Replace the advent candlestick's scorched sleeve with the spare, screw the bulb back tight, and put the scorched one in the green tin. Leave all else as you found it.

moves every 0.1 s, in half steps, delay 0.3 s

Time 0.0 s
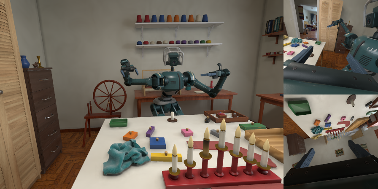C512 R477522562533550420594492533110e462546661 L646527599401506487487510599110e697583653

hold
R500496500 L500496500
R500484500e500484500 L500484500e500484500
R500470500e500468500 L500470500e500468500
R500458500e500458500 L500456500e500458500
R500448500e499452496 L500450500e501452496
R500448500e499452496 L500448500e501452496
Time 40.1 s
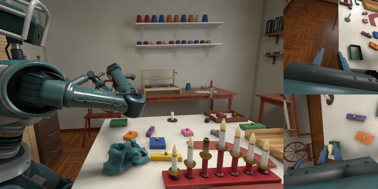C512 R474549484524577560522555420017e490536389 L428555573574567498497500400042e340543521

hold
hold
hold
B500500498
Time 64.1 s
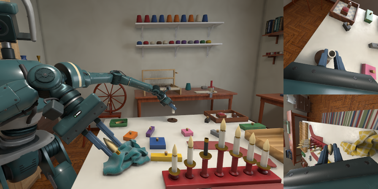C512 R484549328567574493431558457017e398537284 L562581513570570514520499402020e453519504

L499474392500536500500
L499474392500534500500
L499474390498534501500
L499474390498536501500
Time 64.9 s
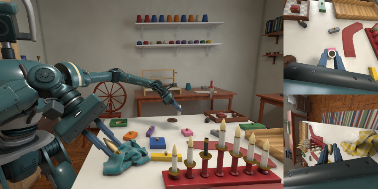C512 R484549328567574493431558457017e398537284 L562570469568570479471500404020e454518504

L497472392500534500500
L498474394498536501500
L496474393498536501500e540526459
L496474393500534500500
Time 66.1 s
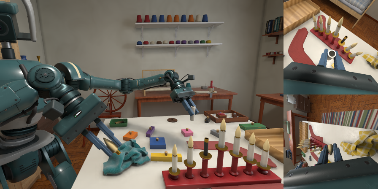C512 R484549328567574493431558457017e398537284 L558552400534570437412500453020e478533473

L503498403500522500500
L508516422500512500500
L511530445
L508534471
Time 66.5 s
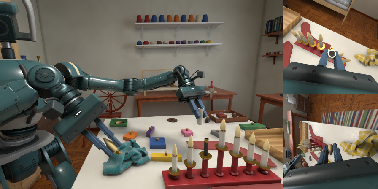C512 R484549328567574493431558457017e398537284 L557549378519571432404500472020e485530453

L503528491
L500516500
L501504502500500500500
hold
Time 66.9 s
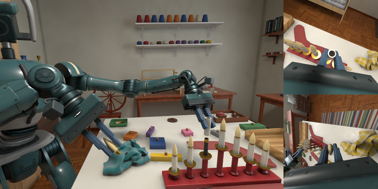C512 R485549328567574493431558457017e398537284 L559555370518571432403500474020e485532445

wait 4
L500502500
L500506500
L500510500
L500510500
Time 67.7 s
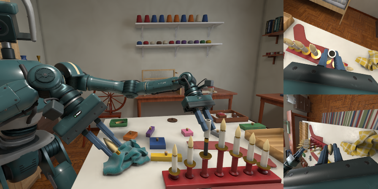C512 R484549328567574493431558457017e398537284 L559556370518571432403500474020e485532446

L500510500
L500510500
L500508500
hold
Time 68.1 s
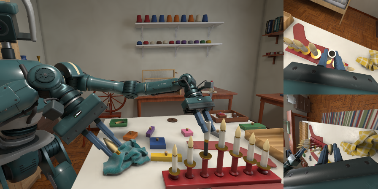C512 R484549328567574493431558457017e398537284 L559558370518571432403500474020e485533446

hold
hold
L498520501
L498540501499500498500
L500550500
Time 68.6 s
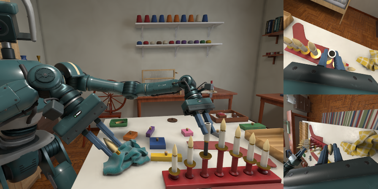C512 R484549328567574493431558457017e398537284 L559559370518571432403500474020e485533446

L500546500
L499538498
L499532498
L499526498
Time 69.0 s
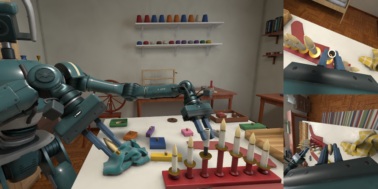C512 R485549328567574493431558457017e398537284 L559568370519570431403501474020e484537446

L499520498500502500513
hold
L500504500
L501500502
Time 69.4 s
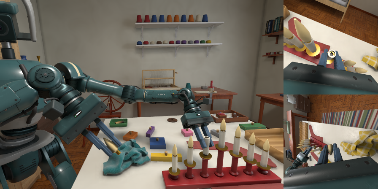C512 R484549328567574493431558457017e398537284 L559574370519570431403501474020e483540445

hold
hold
hold
L495480518
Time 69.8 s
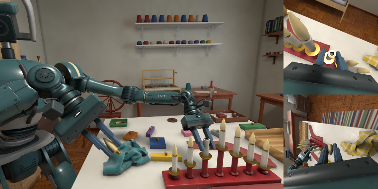C512 R484549328567574493431558457017e398537284 L559575370519570431403501475033e483540445

L490462536
L488450550
L485444555498498501504
L478442559500490500500
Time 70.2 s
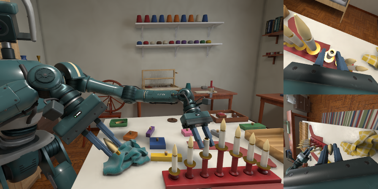C512 R485549328567574493431558457017e398537284 L558571374519570431403501475033e483539450

L470442561500482500510
L466450554500474500500
L464458546500470500504
L465468537500470500500
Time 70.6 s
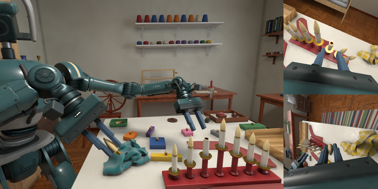C512 R485549328567574493431558457017e398537284 L553558386524570433405501468043e480536466

L470474532500474500503
L478482523500480500500
L484486517500486500500
hold
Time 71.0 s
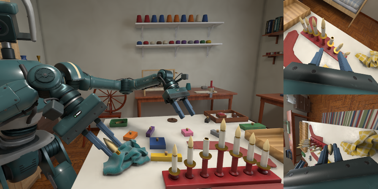C512 R484549328567574493431558457017e398537284 L545551395538570439415501448050e474532480

hold
hold
L500500500
hold
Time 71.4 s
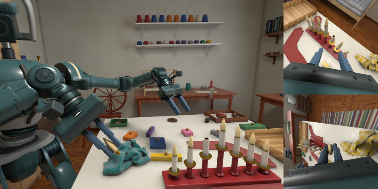C512 R484549328567574493431558457017e398537284 L543549397542570442418501443050e472531483

hold
hold
L501500502
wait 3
B500500502
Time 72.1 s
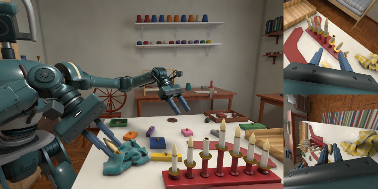C512 R484549328567574493431558457017e398537284 L543549397541570442418501443050e472531484

B500500507
B500500515
B500500524
B500500532
B500500539
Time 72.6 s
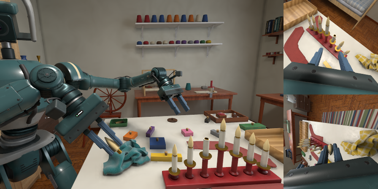C512 R486549331567574495432558455017e400537284 L543549401543570443419501441050e470531486

B500500545
B500500552
B500500558
B500500564
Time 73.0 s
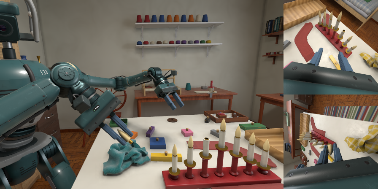C512 R493549344567574502437558448017e413537289 L542549421549570448426501432050e460531497

B500500568
B500500573
B500500577
B500500580
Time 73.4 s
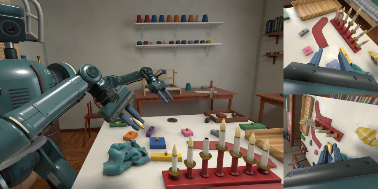C512 R501549372565574517450558435017e433537299 L533549458559570460443501418050e439531512

B500500582
B500500583
B500500583
B500500583
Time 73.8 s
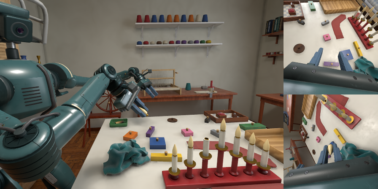C512 R504549401560574530465558426017e455537317 L516549491566570473461501408050e410531525

B500500581
B500500579
B500500577
B500500573
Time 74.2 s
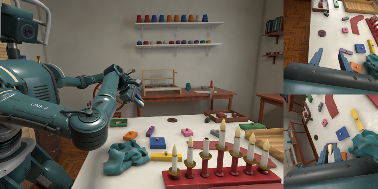C512 R499549434550574544484558420017e472537341 L488549525571570490485501401050e377531531

B500500569
B500500565
B500500559
B500500553
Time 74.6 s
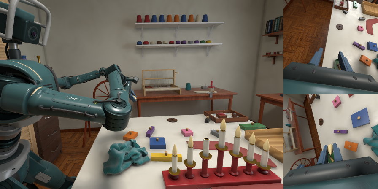C512 R487549462539574554503558418017e482537365 L457549548571570506508501400050e346531530

B500500546
B500500539
B500500532
B500500524
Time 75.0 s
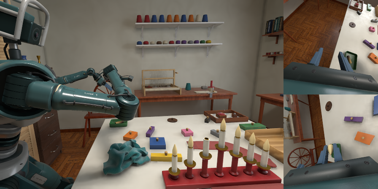C512 R475549481530574560516558420017e486537384 L431549560569570518524501403050e325531524

B500500516
B500500508
hold
hold
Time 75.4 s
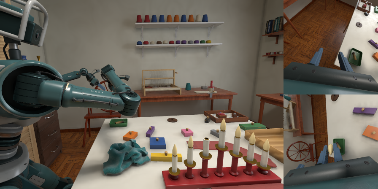C512 R468549489525574562522558421017e487537393 L418549565568570523532501405050e316531520

hold
hold
R523500472494500502500
R546500443490500503500
R561500424489500505500
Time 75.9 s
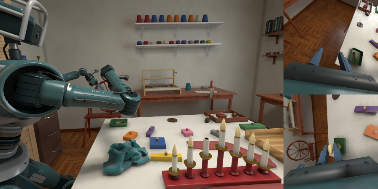C512 R468549489525574562523558422017e487537393 L418549565567570524532501405050e315531520

R565502416485500506500
R567502416485500506500
R567500416485500506500
R569500415485500505500
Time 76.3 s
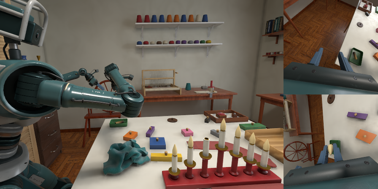C512 R478549476523579557521553418017e492535379 L418549565568570524532501405050e315531520

R569500415485500505500
R568502413483500507500
R568500413483500507500
R567500416485500505500
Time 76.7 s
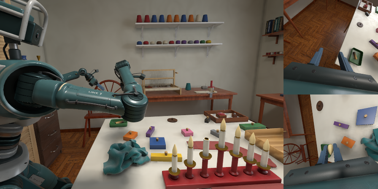C512 R492549458519586548519544412017e494532362 L418549565568570524532501405050e315531520

R567500416485500505500
R569502415485500506500
R569500415485502506500
R567500416485502505500
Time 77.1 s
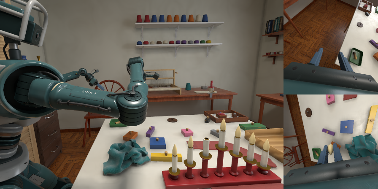C512 R507549439515591537518535408017e493528348 L417549565568570524532501405050e315531520

R566500414485500505500
R567500416485500505500
R568500413485500505500
R568500413483500505500
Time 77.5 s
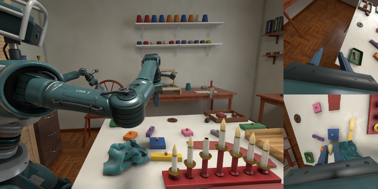C512 R522549420511596527516525405017e491525340 L417549565567570524532501405050e315531520

R568500413483500507500
R569498415485500506500
R569498415485500505500
R567500416484502503500
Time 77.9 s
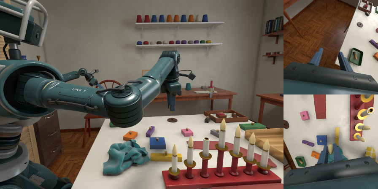C512 R536549401506599516515515402017e490523337 L417549565567570524532501405050e315531520

R567504418484502503500
R557522431487500504500
R542540450490500503500
R524548474494500500500
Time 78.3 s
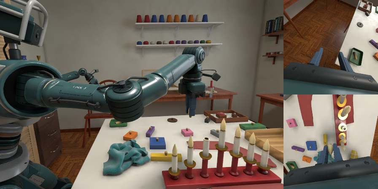C512 R551549382501600505514505401017e492520341 L417549565567570524532501405050e315531520

R508546491
R502536499
R501526502
R501514502
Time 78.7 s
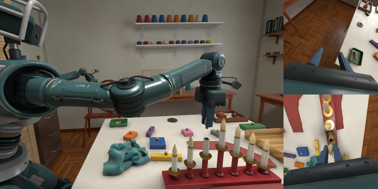C512 R558557373499600500514500401017e492521343 L418549565567570524532501405050e315531520

hold
hold
hold
hold
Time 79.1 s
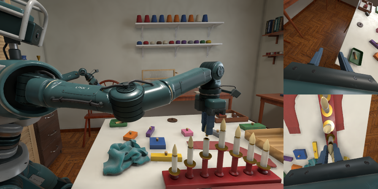C512 R558562373500600499514499401017e492523342 L418549565567570524532501405050e315531520

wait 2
R500504500
R500508500
R498510501
R498512501
R500514500
R500514500
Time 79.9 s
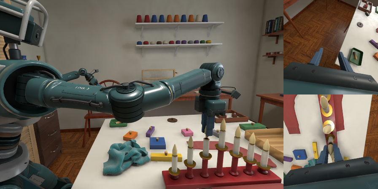C512 R558564373500600499514499401017e492523342 L418549565567570524532501405050e315531520

R500508500
hold
hold
R500502500500546500500
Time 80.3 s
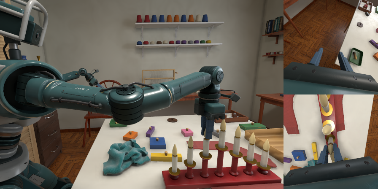C512 R558566373500600499514499401017e491524341 L418549565567570524532501405050e315531520

R500502500500590500500
R500502500500608500500
R500502500500608500500
R500502500500610500500
R500502500500610500500
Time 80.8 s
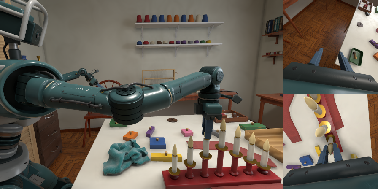C512 R558566373500600499462499408017e491524341 L417549565567570524532501405050e315531520

R502502499500608500500
R502502499500610500500
R502502499502610499500
R502502499502610499500
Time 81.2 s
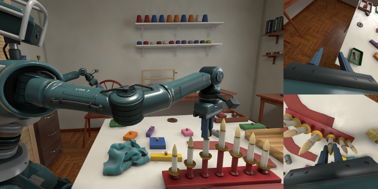C512 R558566373500600499411499455017e492525342 L417549565567570524532501405050e315531520

R502502499500610500500
R502502499500610500500
R502502499500608500500
R502502499500610500500
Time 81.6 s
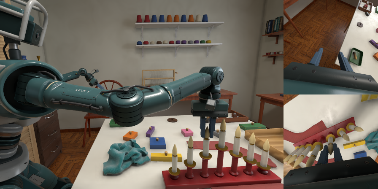C512 R558566373500600500406500535017e492526343 L417549565567570524532501405050e315531520

R502502499500610500500
R502502499500608500500
R502502499500610500500e500512506
R502502499500610500500
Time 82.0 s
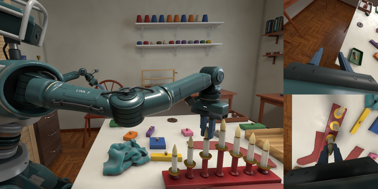C512 R558566373500600499461500592017e492527343 L417549565567570524532501405050e315531520

R499502498500610500500
R499502498502610499500
R500502500502610499500
R500500500501610502500
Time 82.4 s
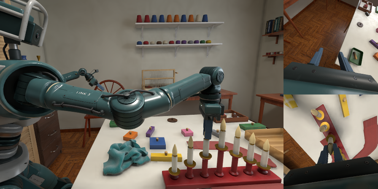C512 R558566373500600499541501591017e492529344 L417549565567570524532501405050e315531520

R500500500501608502500
R500500500500608500500
R500500500500608500500
R500500500500602500510
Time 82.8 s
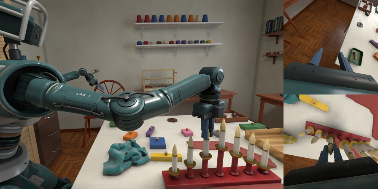C512 R558566373499600500595501532017e492530344 L417549565567570524532501405050e315531520

R500500500500564500500
R502500499500524500500
hold
R500500500500492500500
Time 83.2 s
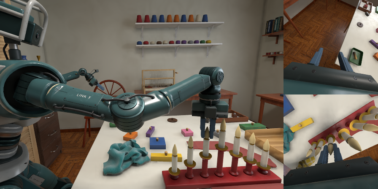C512 R558566373500600499591500459021e491531345 L417549565567570524532501405050e315531520

R498500501500456500500
R500500500500418500500
R500500500500400500500
R500500500500396500500
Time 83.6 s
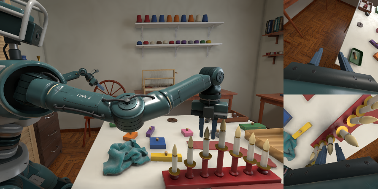C512 R558566373500600499592500461027e491531345 L418549565567570524532501405050e315531520

R500500500500394500500
R500500500500394500500
R501500502500394500500
R501500502500396500500
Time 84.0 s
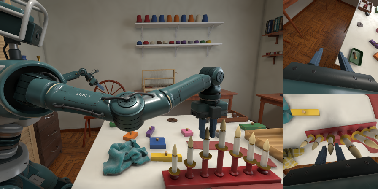C512 R558566373500600499594501533027e492529344 L418549565567570524532501405050e315531520

R500500500500396500500
R500500500502396499500
R500500500502396499500
R500500500500394500500
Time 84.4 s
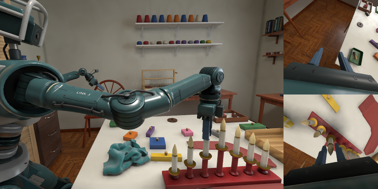C512 R558566373499600499543501590027e492528343 L418549565567570524532501405050e315531520

R500500500499394498500
R500500500499394498500
R500500500500394500500
R500500500500396500500
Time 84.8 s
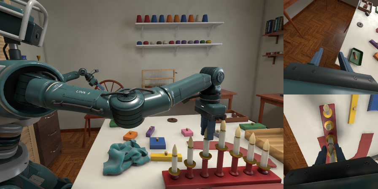C512 R558566373499600500466500594027e492527343 L417549565567570524532501405050e315531520

R500500500500396500500
R500500500500396500500
R500500500500396500500
R500500500500396500500
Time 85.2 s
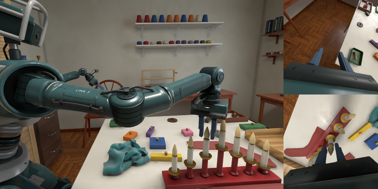C512 R558566373500600499409500542027e492526342 L418549565567570524532501405050e315531520

R500500500500396500500
R500500500500404500500
R500500500500440500500
R500500500500478500500
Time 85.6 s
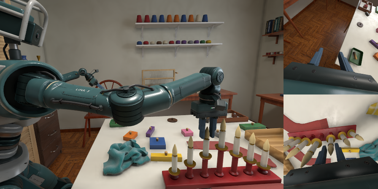C512 R558566373500600499406499466027e492525342 L417549565567570524532501405050e315531520

hold
R500500500500500500488
hold
hold
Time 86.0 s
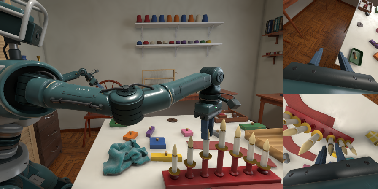C512 R558566373500600499425499434027e492524342 L418549565567570524532501405050e315531520

hold
R500500500500508500500
R500500500500546500497
R500500500500586500500
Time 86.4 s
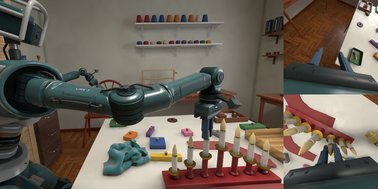C512 R558566373500600499425499434017e492524342 L418549565567570524532501405050e315531520

R500500500500606500500
R500500500500610500500
R500500500500610500500e502510506
R502500499500610500500
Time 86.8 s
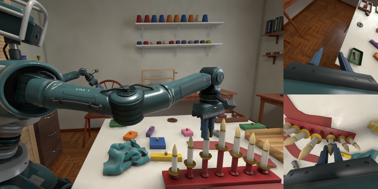C512 R558566373500600499404499472017e491525342 L418549565567570524532501405050e315531520

R502500499500612500500
R502500499500610500500
R502500499500610500500
R502500499500610500500
